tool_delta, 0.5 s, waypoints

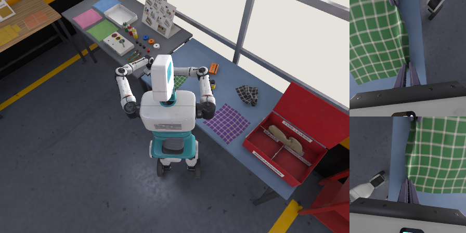R -168 1476 1077, 0 100 0, 72 0 69, 3. L -307 1476 1212, 0 100 0, -72 0 -69, 10. Base. Camera 1489, -7 87 48, 100 8 0

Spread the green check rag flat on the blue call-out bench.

R500501500500500500503 L500500503500501501495 B500500500
